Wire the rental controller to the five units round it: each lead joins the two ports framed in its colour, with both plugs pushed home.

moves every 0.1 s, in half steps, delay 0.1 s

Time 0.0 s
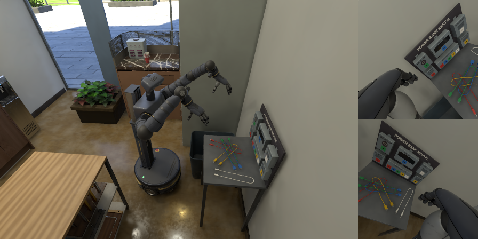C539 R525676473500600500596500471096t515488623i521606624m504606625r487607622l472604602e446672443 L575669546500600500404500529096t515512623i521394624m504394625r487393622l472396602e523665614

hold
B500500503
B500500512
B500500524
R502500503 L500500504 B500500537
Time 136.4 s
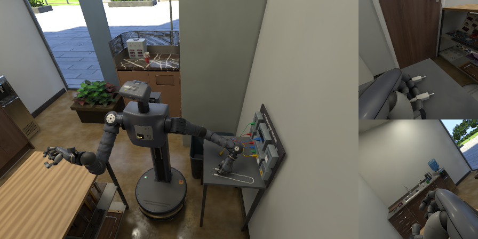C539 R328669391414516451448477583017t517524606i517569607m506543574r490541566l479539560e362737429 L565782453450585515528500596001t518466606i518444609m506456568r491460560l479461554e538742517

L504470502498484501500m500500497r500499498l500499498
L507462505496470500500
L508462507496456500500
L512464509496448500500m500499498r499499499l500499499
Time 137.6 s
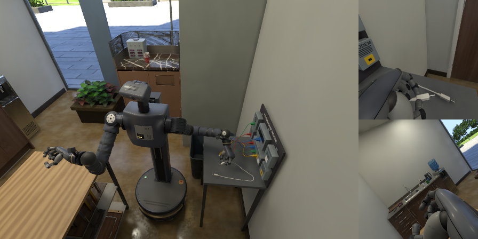C539 R328669391414516451448477583017t517524606i517569607m506543574r490541566l479539560e362737429 L576765456466585460436510576001t517466606i520445609m507455563r490458556l478458551e508748528

L530488508497444495500
L530488508497444495500e453526479
L531490505497444495500e456530468
L531492505499444494500e461542444
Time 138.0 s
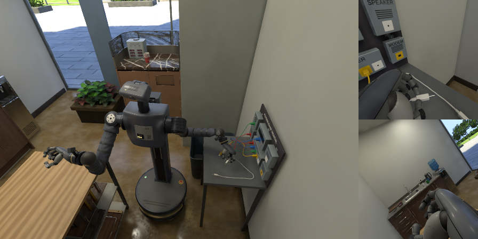C539 R328669391414516451448477583017t517524606i517569607m506543574r490541566l479539560e362737429 L584762457489584448411515543001t517466606i520445609m507455563r490457556l478458551e499753524

L531494505499446494500t501494497i501508495e465558412
L533496504499446494500t501493496i501509494e471566383
L532496503500444493500t501492496i501510494e477560363
L532496503503442494500t501491495i500511493e484550348
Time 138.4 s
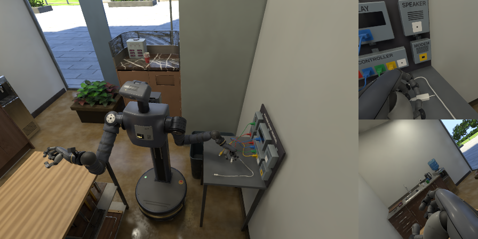C539 R328669391414516451448477583017t517524606i517569607m506543574r490541566l479539560e362737429 L592761458514584447402519504001t517466606i521445609m507455563r490457556l478458551e492765501

L533498502501444495500t501490494e491536332
L535498501501444495500t501489494e495518320
L535500501503444494500i499511492e498496312
L534500499504444495500e500472308
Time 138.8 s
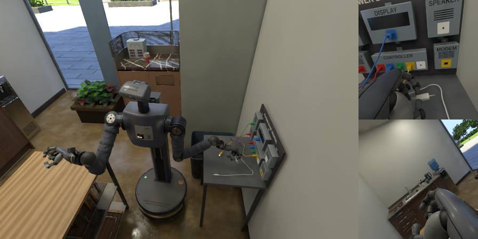C539 R328669391414516451448477583017t517524606i517569607m506543574r490541566l479539560e362737429 L600760460538582459410524464000t517465606i522445609m507455563r490457556l478458551e491769464

L535502496505444497500e505452317
L535504496505442497500
L536504495507444496500
L538502494507444496500
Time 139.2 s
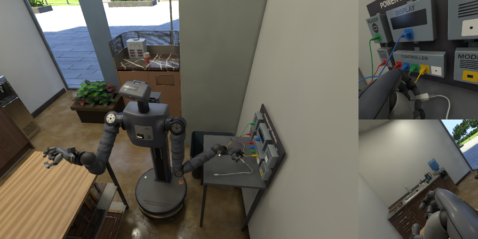C539 R328669391414516451448477583017t517524606i517569607m506543574r490541566l479539560e362737430 L607760460554582480433528431001t516465606i518444609m507455563r490457556l478458551e494758431

L539504491505444497500e537422396
L540506489505444497500e548434426
L541506490508446498500e556452456
L537504492508450498500t502492495i503511493
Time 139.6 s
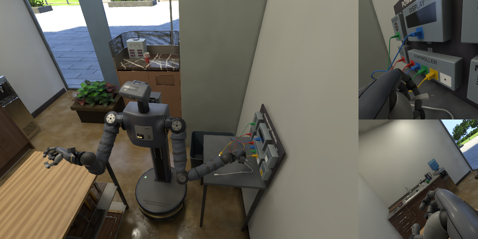C539 R328669391414516451448477583017t517524606i517569607m506543574r490541566l479539560e362737429 L615761460558581507466532411001t516465606i518444609m507455563r490457556l478458551e503744414

L529502495506456499500t501493496i502510494
L518500499503472498500
L507498500t501492496i502511493
L501498502500498500500
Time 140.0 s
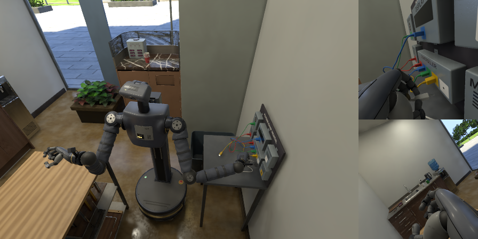C539 R328669391414516451448477583017t517524606i517569607m506543574r490541566l479539560e362737429 L621762459555580524490535407001t516466606i518444609m507455563r490457556l478458551e512742414

Lt501496497i502508495
L500500500t501496498i502507496
Lt500496498i501507496
hold
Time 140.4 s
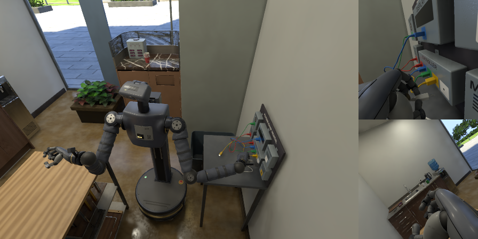C539 R328669391414516451448477583017t517524606i517569607m506543574r490541566l479539560e362737429 L621762460555580525490535407001t517466606i520444609m507455563r490457556l478458551e512742414

hold
hold
L509500499501494497500
L521502500499486494500
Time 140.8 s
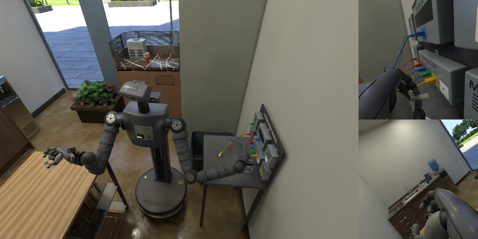C539 R328669391414516451448477583017t517524606i517569607m506543574r490541566l479539560e362737429 L621762459555580525491535407001t516466606i518444609m507455563r490457556l478458551e513742415

L527502498499482494500
L525500499499484494500
L518500499500490496500
L511500498
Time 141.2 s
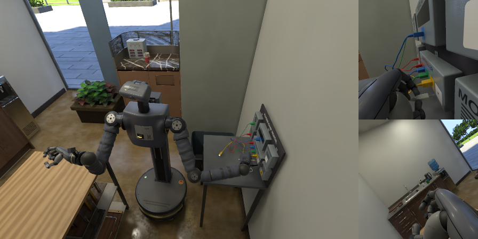C539 R328669391414516451448477583017t517524606i517569607m506543574r490541566l479539560e362737429 L626762459555577531503535406001t516466606i518444609m507455563r490457556l478458551e520741417

L509498499
L511498498
L509500499
hold
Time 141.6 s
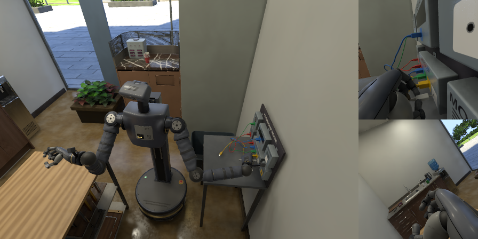C539 R328669391414516451448477583017t517524606i517569607m506543574r490541566l479539560e362737429 L628762459555577531504535406001t516466606i518444609m507455563r490457556l478458551e522741417

Li502508495
Lt501494497i502509495
Lt500496498i501507496
L500500500500504488500
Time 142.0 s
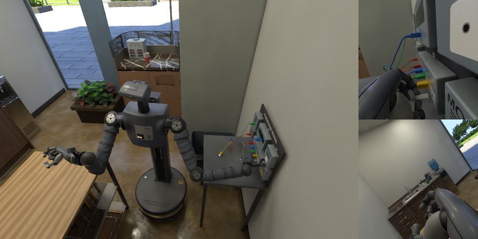C539 R328669391414516451448477583017t517524606i517569607m506543574r490541566l479539560e362737429 L628762459555577531504535406001t516466606i519444609m507455563r490457556l478458551e522741418

L499498498502514464500
L499498498503522441500t501496498e436572553
L499498498503526425500t503494497i502508496
L500500500503528422500t503495497
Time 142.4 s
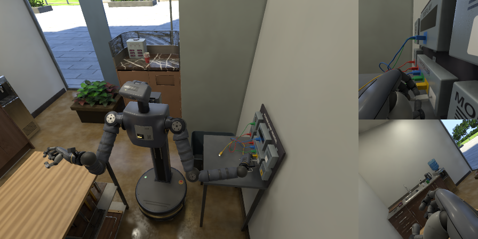C539 R328669391414516451448477583017t517524606i517569607m506543574r490541566l479539560e362737429 L629761459579556525504535406001t516466606i518444609m507455563r490457556l478458551e510754429

L501502502504528426500
L501502502502522443500
L501500502500512472500t502494497
Lt502493497i501509495
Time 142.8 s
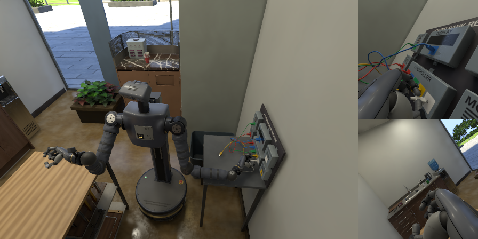C539 R328669391414516451448477583017t517524606i517569607m506543574r490541566l479539560e362737429 L630760458599514510504536407001t517466606i520445609m507455563r490457555l478458551e507765450

L502496499499500498500t502491496i501510494
Lt502490495i501511493
Lt502489494i500512492
Lt503487493i502513491
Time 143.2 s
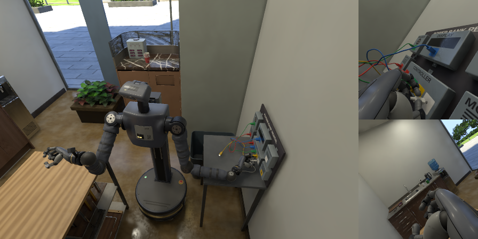C539 R328669391414516451448477583017t517524606i517569607m506543574r490541566l479539560e362737429 L630760458599512509504536407001t516466607i519445609m507455563r490457555l478458551e507765450

Li503514491
hold
Lt503486492i503515489
L504498500500498500500t504478486i505522483m500500501r500500501l500500501
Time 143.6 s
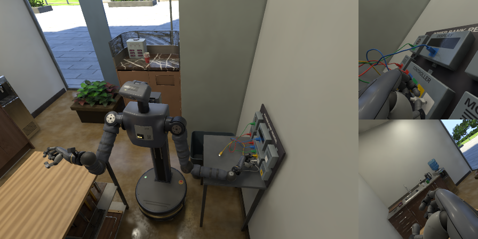C539 R328669391414516451448477583017t517524606i517569607m506543574r490541566l479539560e362737429 L630760458599512509504536407001t516466607i518445610m507455562r490457555l478458551e507765450

L508496498502496499500t506473481i507526477
L511498496t506472480i506526476
L514500496e513494490
L517500497i507527476r499499499
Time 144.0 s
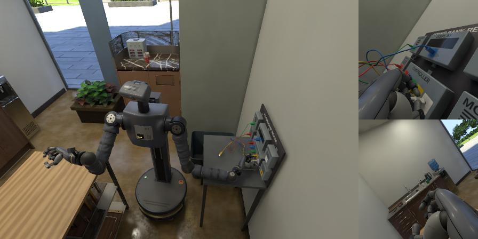C539 R328669391414516451448477583017t517524606i517569607m506543574r490541566l479539560e362737429 L631759458599512511506536407001t515465607i519445610m506455563r490457556l478458551e509764449

L521502497m500500499l500500499
L526504497
L529504497
L529504497
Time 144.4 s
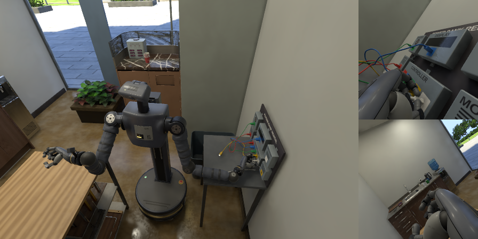C539 R327670391414517451448477583017t517524606i517569607m506543574r490541566l479539560e362737430 L632759457599512511507536407000t515465606i519444609m506455562r489457555l478458551e511764448

hold
L527504498
hold
L525504499t507474483i507528478
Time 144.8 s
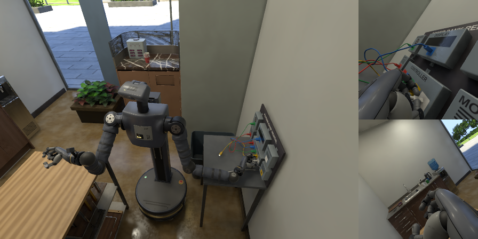C539 R326670391414517451448478583017t517524606i517569607m506543574r490541566l479539560e362737430 L633759457599512511506536407000t515464605i518443609m506454562r489457555l478458550e512764448

L514504501t506478487i506525482
L502504499t505482490i505522486
L498506501t505485492i504519488
L498506501t504487493i503516489
Lt504487494i503515490
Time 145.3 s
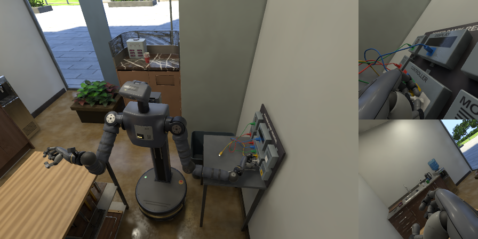C539 R328669391414516451448477583017t517524606i517569607m506543574r490541566l479539560e362737429 L632759458599512511506536407001t515465606i519444610m506455562r489457555l478458550e510764449

Lt503488494i502514491
Lt503489495
Li502513492
Li501512492
L499502498t502492496i501509493m500501502r500501502l501500501
Lt503498499i501500496m500501506r501504504l501502503
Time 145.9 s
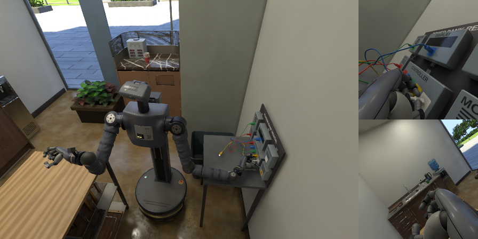C539 R328669391414516451448477583017t517524606i517569607m506543574r490541566l479539560e362737429 L632759458599512511506536407001t515465607i518445610m506455562r489457555l478458550e510764449

L484498496t502503500i500493497m500501510r501502508l501502505
L466490494t501505501i499492498m500501509r500501509l501502507
L451482496t500505500i499493499m499500508r500500507
L442478496i499497500m500500503r500500503l500501504e443502489
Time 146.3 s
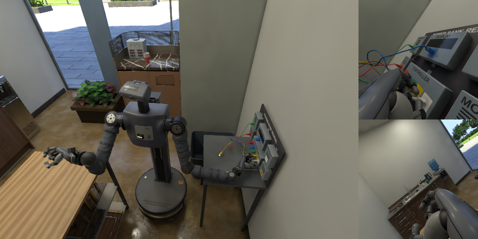C539 R328669391414516451448477583017t517524606i517569607m506543574r490541566l479539560e362737429 L628758457599512511506536407006t517469607i518437608m506457572r490460565l479461557e504765448

L457484497
L483492498i500501500
Li500501500
hold
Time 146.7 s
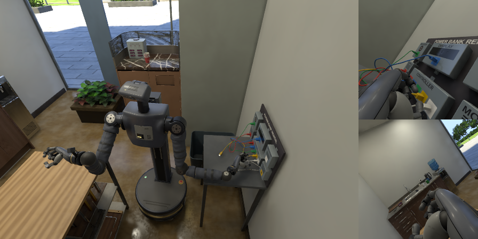C539 R327669391414516451448477583017t517524606i517569607m506543574r490541566l479539560e362737430 L620755456599512511506536407009t517470606i518436607m507457574r490460566l478461560e498765446

hold
hold
L493482511498514508500t499507501i499493500
L488466523497530518500t499510501i499490500
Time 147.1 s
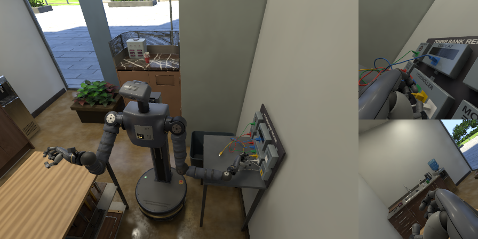C539 R328669391414516451448477583017t517524606i517569607m506543574r490541566l479539560e362737430 L621755456599513510505536407009t517470606i518436608m507457574r490460566l478461560e496765447

L486462524498532517500i499492500e450490473
L489468520501526513500t500504500e469486462
L492476518503522512500e482488469
L493474520503520512500e492496491
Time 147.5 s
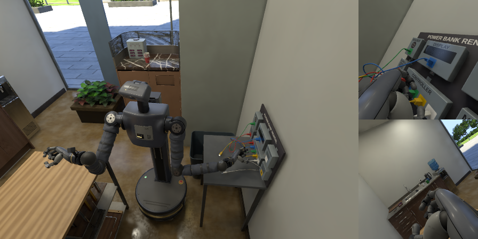C539 R327669391414516451448477583017t517524606i517569607m506543574r490541566l479539560e362737429 L618748460596525489481534408023t517480607i516427608m507457574r490460566l478461560e489763440

L494472522502520511500e499516542
L493468527503526512500e509538615
L490468536504534519500e521542677
L488466539506540522500e532526703
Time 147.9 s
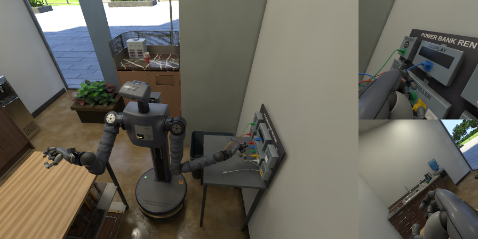C539 R328669391414516451448477583017t517524606i517569607m506543574r490541566l479539560e362737429 L616742465590533473462533414023t517480607i516427608m507457574r490460566l478461560e491769462

L484470540507544524500e534500702
L475478545510546525500e522476686
L469482550512550525500e510458670
L463492552516552523500e496444653
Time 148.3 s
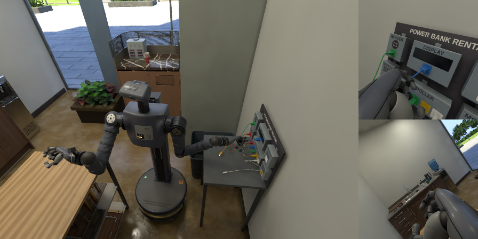C539 R328669391414516451448477583017t517524606i517569607m506543574r490541566l479539560e362737429 L611737473571550450432529433023t517480607i516427608m507457574r490460566l478461560e495765501

L457504550517554522500e486436631
L453514550520558523500e482438605
L451524547525562523500e490450575
L450534541528562521500e503468545
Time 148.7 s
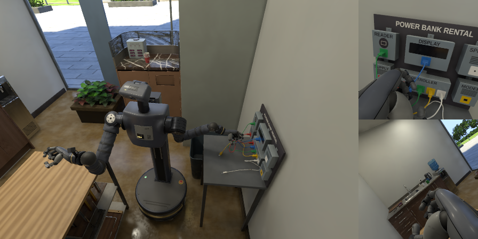C539 R328669391414516451448477583017t517524606i517569607m506543574r490541566l479539560e362737429 L600739484537568437407522470023t517480607i516427608m507457574r490460566l478461560e492753524

L450542533531564517500e515486519
L452548528532566512500e528500500
L454554524533566509500e534510487
L458560520535564505500e535516477
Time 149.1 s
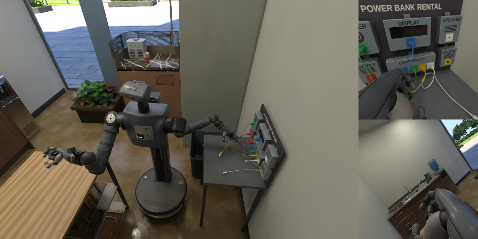C539 R328669391414516451448477583017t517524606i517569607m506543574r490541566l479539560e362737429 L588750491500584446403513520023t517480607i516427608m507457574r490460566l478461560e497752525

L466564513535560501500e535520468
L476562507530554499500e533520465
L487554501524544498500e525512476
L494538501517532497500e513502495
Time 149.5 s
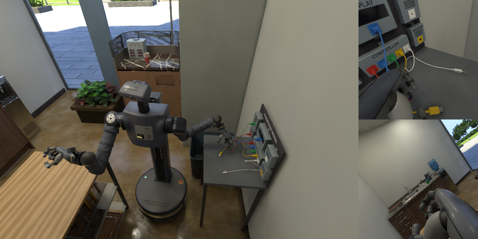C539 R328669391414516451448477583017t517524606i517569607m506543574r490541566l479539560e362737430 L581763494482594471420503559023t517480607i516427608m507457574r490460566l478461560e503756518

hold
hold
L500500500502500499500
hold
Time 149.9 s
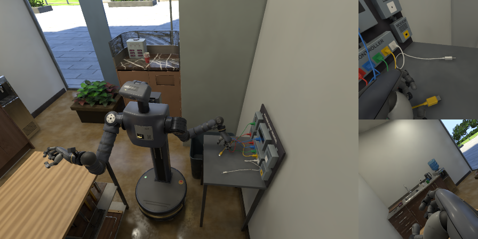C539 R328669391414516451448477583017t517524606i517569607m506543574r490541566l479539560e362737429 L580766495480595478426500567023t517480607i516427608m507457574r490460566l478461560e504756519

hold
L496530493498500501500t500494499i500505500e495520468
L492558486497502502500e487532450
L491564484i501505500e484532449
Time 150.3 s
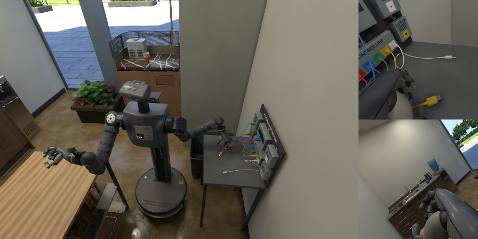C539 R328669391414516451448477583017t517524606i517569607m506543574r490541566l479539560e362737429 L580771494480595478426500568019t517477606i517429608m507457574r490460566l478461560e503759513

L492552491i501505500e487524454
L494534497i500505500e494518462
L497520499t500499500i500505500e499512475
Lt501497500i501505500e502506487
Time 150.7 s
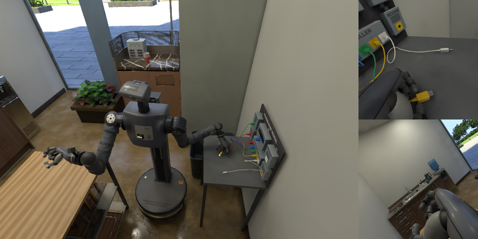C539 R328669391414516451448477583017t517524606i517569607m506543574r490541566l479539560e362737429 L578781492479595477427500568012t517473606i518435608m507457574r490460566l478461560e501763506

Lt501496500i501505500
Lt501496500i501505500
L500500500t500496500i500505500
Lt500499500i500501500
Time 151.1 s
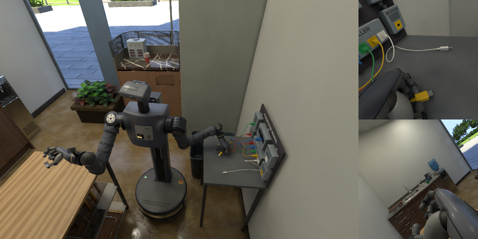C539 R328669391414516451448477583017t517524606i517569607m506543574r490541566l479539560e362737429 L578781492479595477427500568006t518470606i519441608m507457574r490460566l478461560e501763505

Lt500497498i501505497m500500499r500500499l500499499
Lt501492496i502509495m500500497r500500497l501500497
Lt501489495i502511493l501499497
Lt501489495i502513493m500500497r500500497
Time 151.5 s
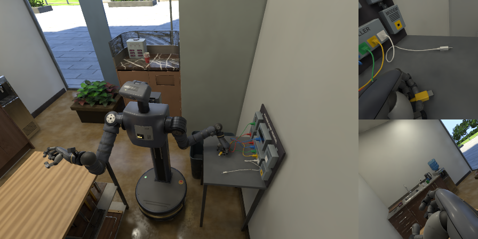C539 R328669391414516451448477583017t517524606i517569607m506543574r490541566l479539560e362737429 L578781492479595477427500568004t518468606i519441608m507457572r490460564l479461558e501763505

L500492493500496500500m500500497r500500497l501500498
L500480479500490500500t501489494m500500497r500500497l500500498
L499470466498480501500m500500497r500500497l500500498
L502466460497472502500
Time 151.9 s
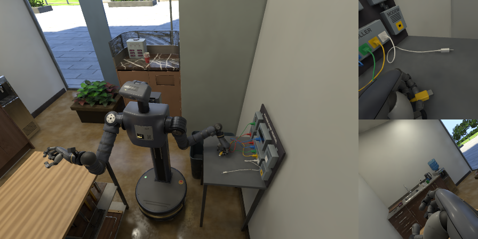C539 R328669391414516451448477583017t517524606i517569607m506543574r490541566l479539560e362737429 L578778489480595476423500564004t518468607i518441609m507456569r490460561l479460555e501764502

L504464456497464502500m500500497r500500497l500499498
L508464454497460502500
L511464452495458503500m500500497r500499498l500499498e501514446
L513464451495458503500e505514441
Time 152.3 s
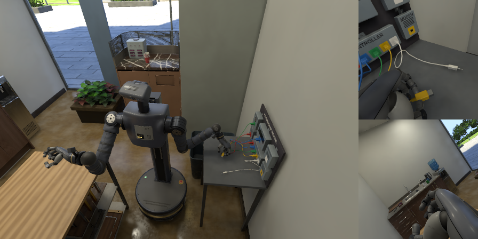C539 R328669391414516451448477583017t517524606i517569607m506543574r490541566l479539560e362737429 L580771480486594469409500541004t518468607i518441609m507456566r491460558l479459553e500767493

L514464448497458502500
L517466449496458500500m500499499r499499499l500499499
L518470448496456500500
L520472447496456500500
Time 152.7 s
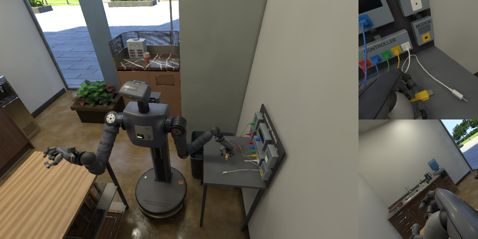C539 R328669391414516451448477583017t517524606i517569607m506543574r490541566l479539560e362737429 L584763468496593463401500511004t518468607i518441609m507456564r490459557l478458551e501769481

L520474447496458500500m500499499r500499499
L521476444496458500500
L521478444495456499500
L521480444496456498500
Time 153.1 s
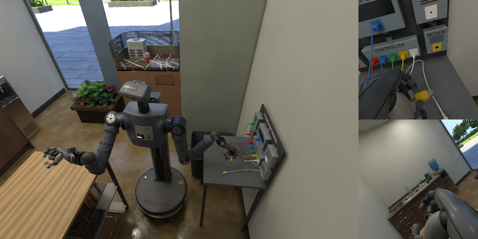C539 R328669391414516451448477583017t517524606i517569607m506543574r490541566l479539560e362737429 L589758457508591460402500479005t518468607i518441609m507455563r490458556l478458551e503769466

L521484444497456499500
L523488443497456499500
L524492442496456498500
L523494440496456498500
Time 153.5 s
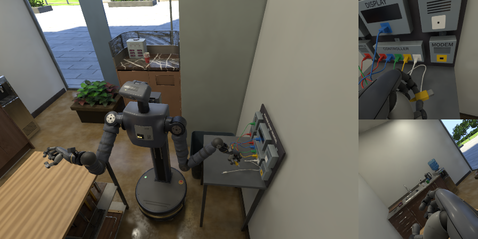C539 R328669391414516451448477583017t517524606i517569607m506543574r490541566l479539560e362737429 L594755444522590463414500448005t518468606i518441609m507455562r490458556l478458551e503766450

L523498440498456497500
L524506442498456497500
L527514447497458495500
L533522458497458495500
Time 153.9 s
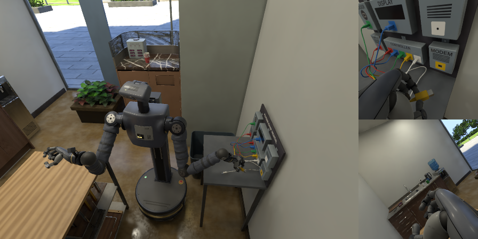C539 R328669391414516451448477583017t517524606i517569607m506543574r490541566l479539560e362737429 L600755432535589470435500424005t518468606i518441609m507455562r490458556l478458551e502760436

L541526474498456497500
L545526490498456497500
L547522505497458495500
L545518518497460495500
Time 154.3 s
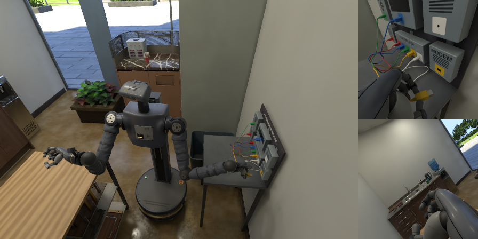C539 R328669391414516451448477583017t517524606i517569607m506543574r490541566l479539560e362737429 L609760428546587482462500407005t518468606i518441609m507455562r490458556l478458551e508755428

L542512524498462497500
L538506526501466497500
L527502519501476497500
hold
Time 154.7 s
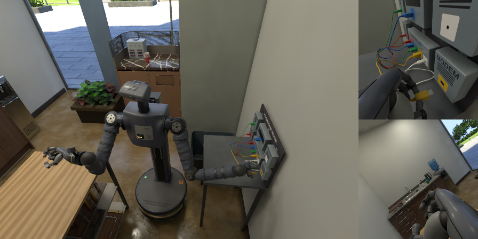C539 R328669391414516451448477583017t517524606i517569607m506543574r490541566l479539560e362737429 L618762433552585494488501401005t518468606i518441609m507455562r490458556l478458551e517751426

hold
L498498501
hold
L505502501
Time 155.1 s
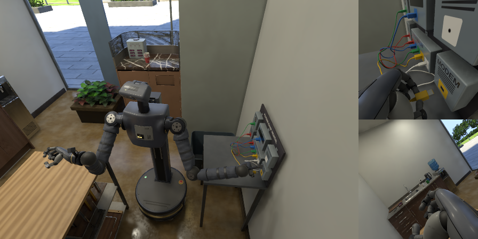C539 R328669391414516451448477583017t517524606i517569607m506543574r490541566l479539560e362737429 L619762434552585495490500401005t518468606i518441609m507455562r490458556l478458551e517751426

L514502501502502499500
L522500499504502500500
L524500498504502500500
L520500498
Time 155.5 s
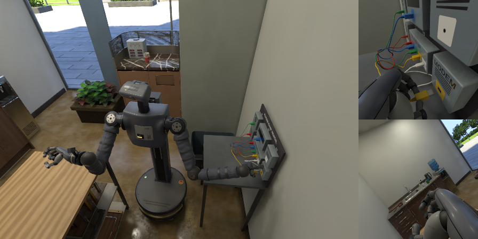C539 R328669391414516451448477583017t517524606i517569607m506543574r490541566l479539560e362737429 L622763434552585496489502401005t518468606i518441609m507455562r490458556l478458551e520750427

L512500500
L509498499
L511500498
L511500498
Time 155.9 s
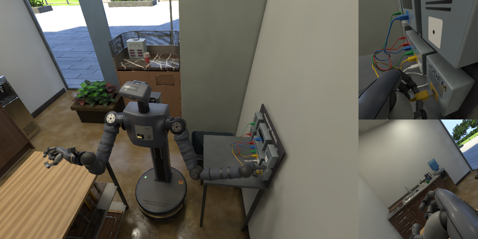C539 R328669391414516451448477583017t517524606i517569607m506543574r490541566l479539560e362737429 L625763434552585496489503401005t518468606i518441609m507455562r490458556l478458551e522749427

hold
hold
hold
hold
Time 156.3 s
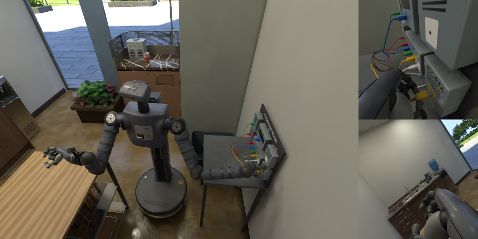C539 R328669391414516451448477583017t517524606i517569607m506543574r490541566l479539560e362737429 L626763434552585496489503401005t518467606i518441609m507455562r490458556l478458551e523749427

hold
L503498501488500472500e474526522
L501498502477500444500
L500498500470496425500
L500500500470494416500
